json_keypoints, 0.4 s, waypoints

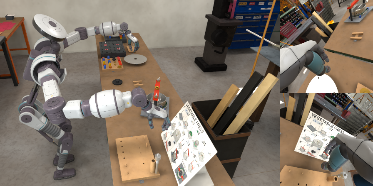R 654 -819 219, 1 2 -100, 94 -33 0, 45, tips 21 25 154, 30 90 155, 5 91 155. L 883 415 193, 0 0 -100, -71 71 0, 16, tips 21 -40 153, 30 -76 155, 6 -76 155. Base. Camera 208 -1744 1107, 28 79 -54, 95 -32 3
{"right": {"points": [652.6, -821.3, 338.6, 623.0, -808.5, 218.5, 684.3, -830.1, 218.7], "thumb": [20.7, 25.4, 153.6], "index": [29.8, 90.4, 154.5], "middle": [5.4, 91.1, 154.7]}, "left": {"points": [882.4, 414.4, 313.1, 870.1, 427.7, 193.2, 895.4, 402.2, 193.1], "thumb": [21.2, -39.7, 153.3], "index": [29.8, -76.1, 154.9], "middle": [5.8, -75.9, 154.6]}, "base": [0.0, 0.0, 0.000]}

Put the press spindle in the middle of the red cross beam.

{"right": {"points": [596.2, -969.0, 304.7, 563.8, -963.1, 184.8, 627.6, -975.9, 184.6], "thumb": [20.9, 25.3, 153.6], "middle": [5.4, 91.2, 154.7]}, "left": {"points": [882.4, 414.4, 313.2, 869.8, 428.0, 193.2, 895.6, 402.0, 193.1], "thumb": [21.2, -39.8, 153.3], "index": [29.7, -76.0, 154.9], "middle": [5.8, -76.5, 153.7]}}
